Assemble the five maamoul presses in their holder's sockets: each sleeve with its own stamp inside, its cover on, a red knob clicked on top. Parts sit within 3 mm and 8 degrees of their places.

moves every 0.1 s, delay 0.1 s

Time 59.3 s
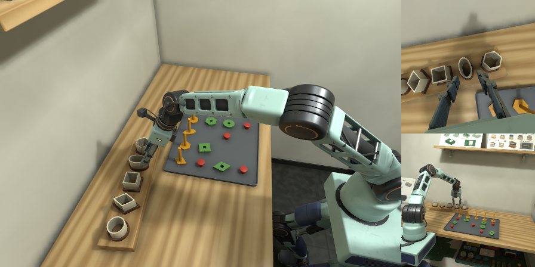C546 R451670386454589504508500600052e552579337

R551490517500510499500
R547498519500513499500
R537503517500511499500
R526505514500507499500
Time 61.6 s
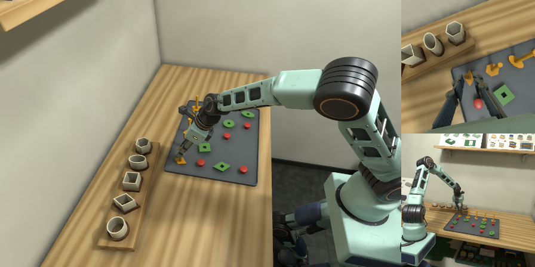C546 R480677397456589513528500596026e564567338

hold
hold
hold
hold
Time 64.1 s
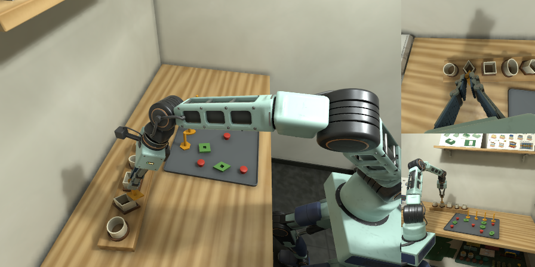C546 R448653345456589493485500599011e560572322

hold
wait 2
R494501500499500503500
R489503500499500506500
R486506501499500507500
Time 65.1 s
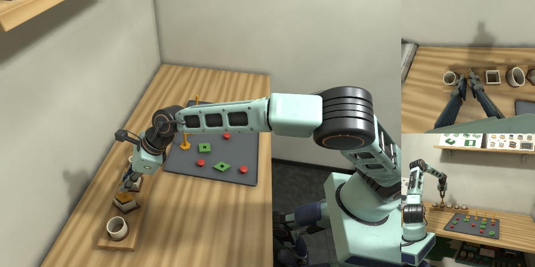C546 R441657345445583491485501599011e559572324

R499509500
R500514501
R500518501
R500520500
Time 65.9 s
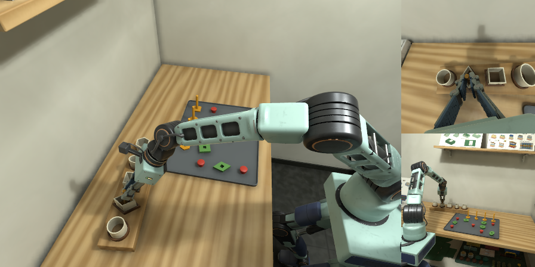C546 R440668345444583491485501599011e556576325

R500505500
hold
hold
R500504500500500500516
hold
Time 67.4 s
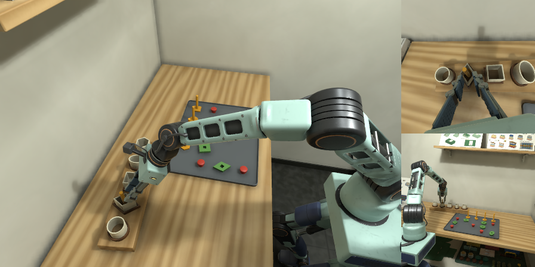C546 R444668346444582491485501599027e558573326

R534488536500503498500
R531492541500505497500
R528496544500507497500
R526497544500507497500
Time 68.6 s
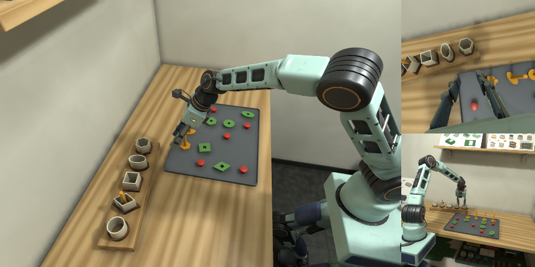C546 R476663402453588505511501599046e566565343

R517508531500504498500
R512507521501502499500
R507504512
R503503506500501500500
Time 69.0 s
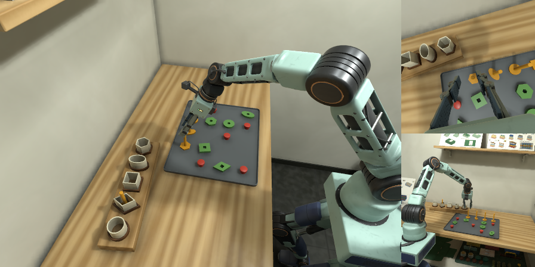C546 R483666416455589507517500599046e565567349

hold
hold
hold
hold
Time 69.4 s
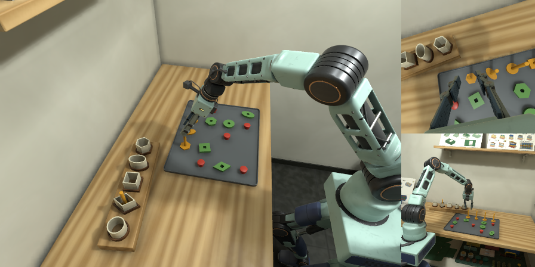C546 R484667418455589508518500598046e565567350

hold
R501509500500500500480
R500518500
R500523500
R500522500
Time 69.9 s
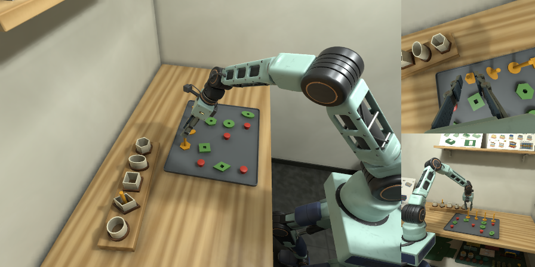C546 R484672418455589508518500598028e564568351

R501515500
R500508500
hold
hold
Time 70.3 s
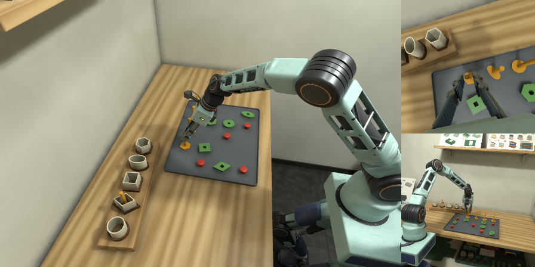C546 R484677418455589508518500598026e562571353

hold
R500500499501500500474
hold
hold
hold
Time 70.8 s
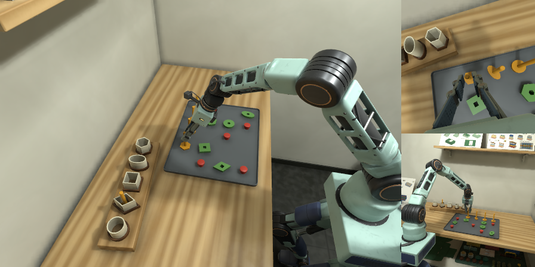C546 R484678418455589509518500598020e562570352

hold
hold
hold
hold
R495493499
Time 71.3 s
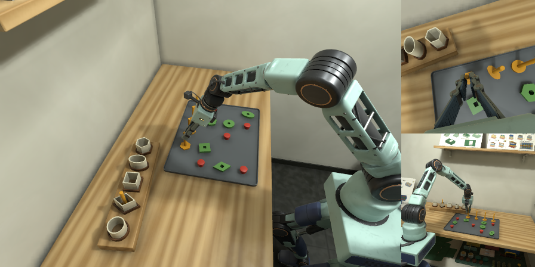C546 R484678418455589509518500598011e562570352

R488486496
R477477492
R468472489
R463470488500497500500
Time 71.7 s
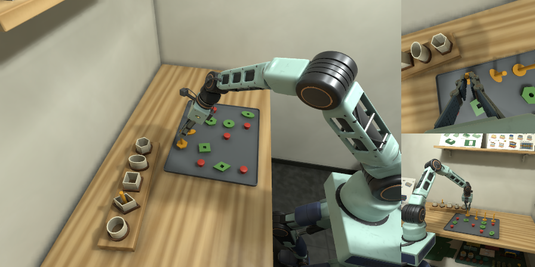C546 R479672416455589508518500598011e561571350

R461472487500494500500
R462475488500493500500
R463478488500493501500
R470483490500494501500
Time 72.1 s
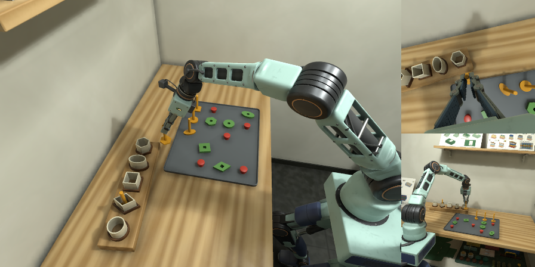C546 R463660410456590505511499599011e556575348

R480489493500496501500
R488493496
R494497498499499501500
hold
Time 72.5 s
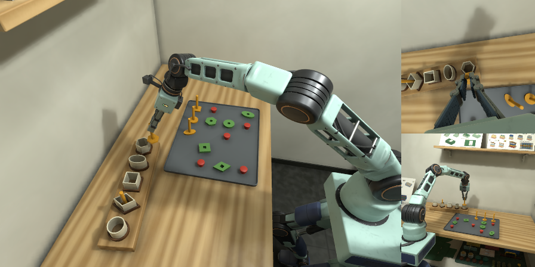C546 R453654406455589503505499600011e553580349

hold
hold
hold
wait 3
R491501501
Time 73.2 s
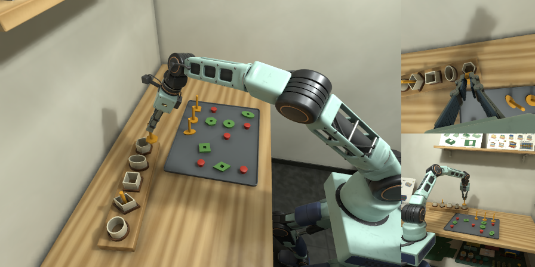C546 R453654406455589502504500600011e553580350

R482503503
R477507504
R478508504
R486508502
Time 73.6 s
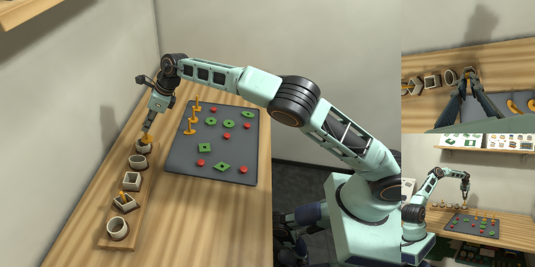C546 R447655406455589502504500600011e549587353

R493509501
R498511500
R499515500
R500520500
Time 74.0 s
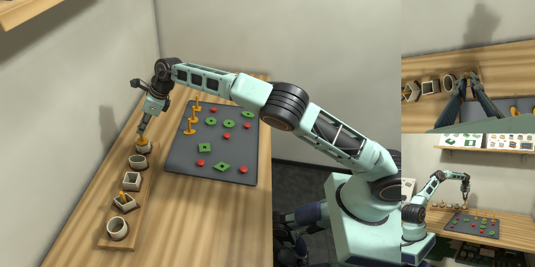C546 R443659407455589502504500600011e546592355

R500522500
R500519500
R500513500
R500508500501500500500
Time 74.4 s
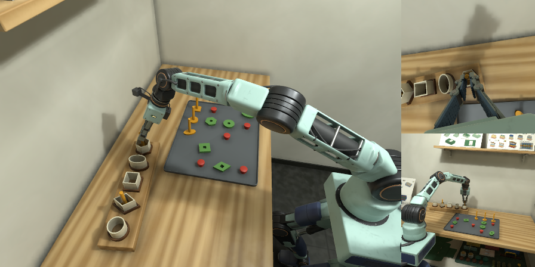C546 R442668407455589502504501600011e545594355

R500505500
hold
hold
R500504501500500499516
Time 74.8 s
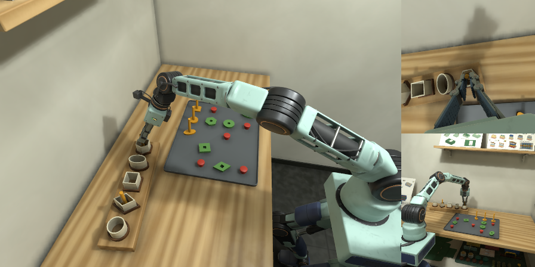C546 R443670407454589502504500600011e545594354

hold
hold
hold
hold
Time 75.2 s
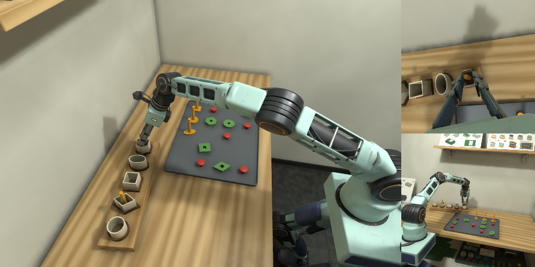C546 R443671407455589502504500600027e544595355

hold
hold
hold
R509495499
R519489500500500500519
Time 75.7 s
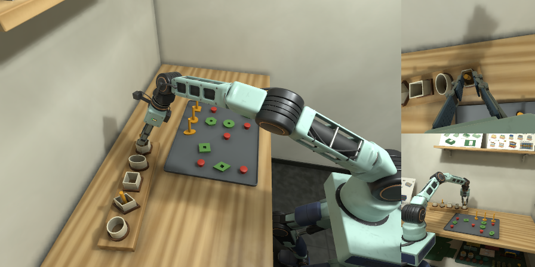C546 R443671407455589502504500600027e544595355

R533483506500499500500
R542483515500497500500
R544486526499493500500
R543492534499489499500
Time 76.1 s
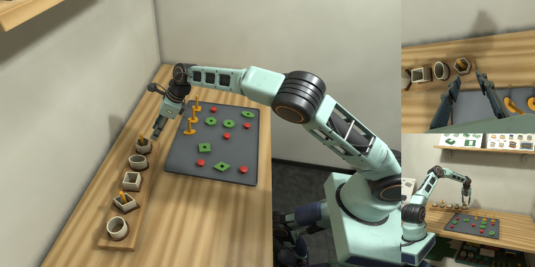C546 R457664412454589501501499600046e551583353

R540499539499486499500
R539503538500485500500
R540506536500486500500
R539508532499488500500
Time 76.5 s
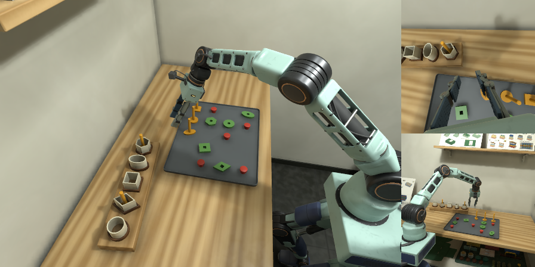C546 R475663429455589492481499598046e558579366

R532508524499491500500
R525507518500494500500
R515504509
R506502504500499499500
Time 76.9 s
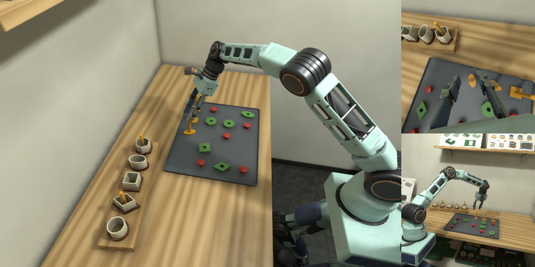C546 R487666439456589486469500595046e562581377

R502501502
hold
hold
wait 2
R500509500500500500480
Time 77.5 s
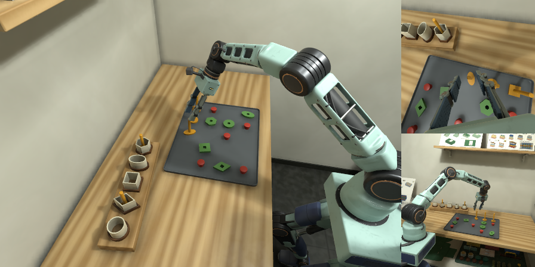C546 R488667440457589486469500595046e562582378

R501518500
R501523500
R501521501
R501515501
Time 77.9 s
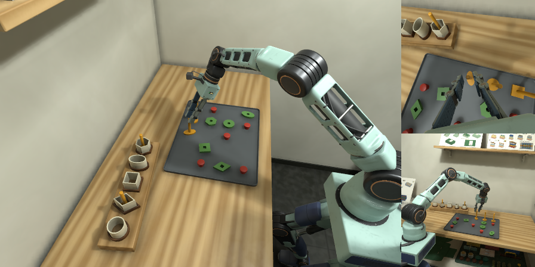C546 R488673440457589486468500595026e561584379

R501508500
R500503500
hold
R500500500
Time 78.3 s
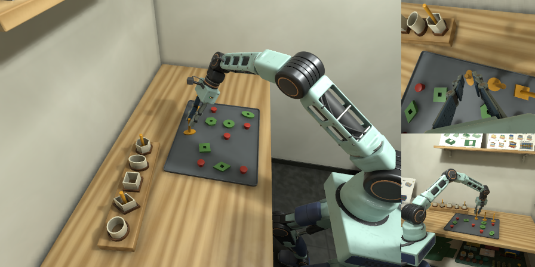C546 R488677440457589486468500595026e561585379

R500499500500500500474
hold
hold
hold
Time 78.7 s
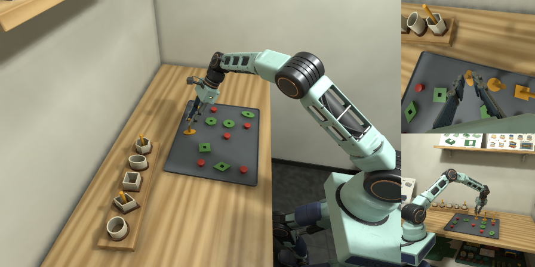C546 R488677440457589486469500595019e561585379

hold
hold
hold
hold
R496493494
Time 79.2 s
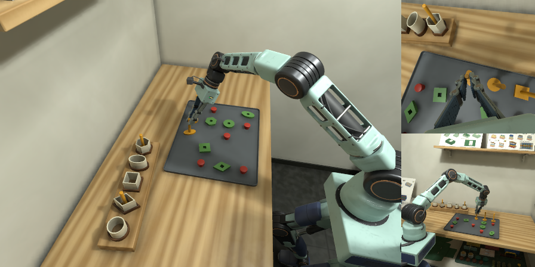C546 R488677440457589486469500595011e561585379

R491485487
R483476476
R476472468
R471472462500502500500
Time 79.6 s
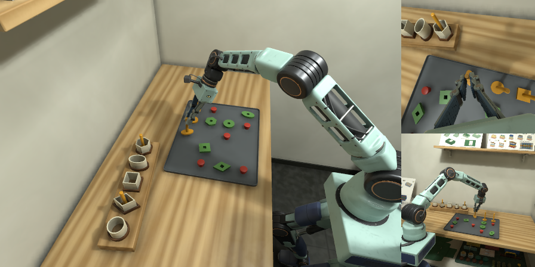C546 R485672435457589486469500595011e561582375

R470475460500503500500
R469480459500506500500
R469483458500509500500
R468486457500511500500
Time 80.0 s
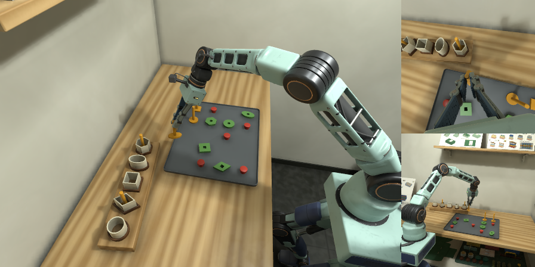C546 R472661417456589488474500596011e559576362

R468488457500511500500
R468491457500510500500
R470492460500509500500
R475494468500507500500
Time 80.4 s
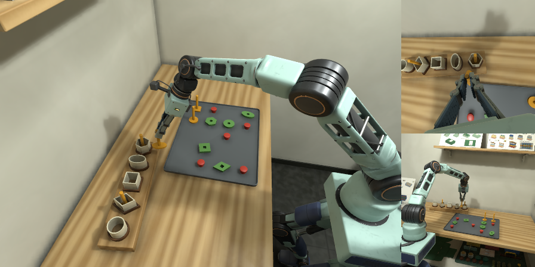C546 R459655397455589495490500599011e557574347

R481496476500505500500
R489498486
R495499494500501501500
hold
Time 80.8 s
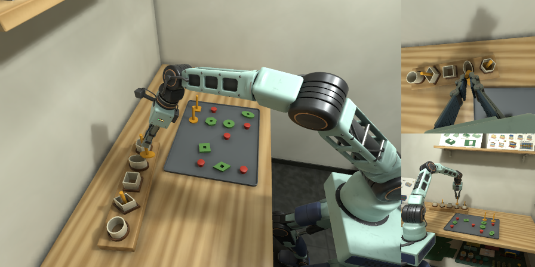C546 R451653386455589499497500600011e555576340

hold
hold
hold
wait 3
R491501500
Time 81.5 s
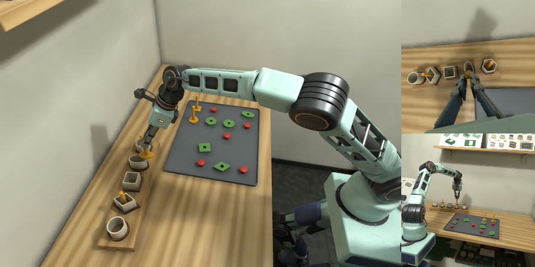C546 R451653386454589499498500600011e555575339

R482503501
R478506502
R480507502
R487508501
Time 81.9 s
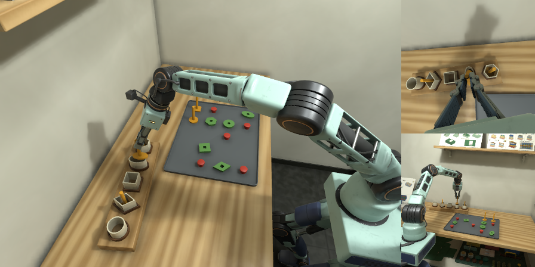C546 R444655386455589499498500600011e551581341

R494509500
R499512500
R500515500500501500500
R500520500
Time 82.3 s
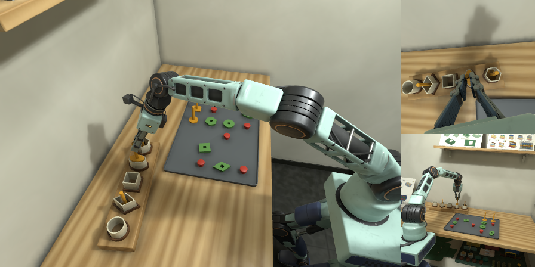C546 R442660386454589499498500600011e548585343

R500522500e498504502
R500518500
R501512500
R501507500
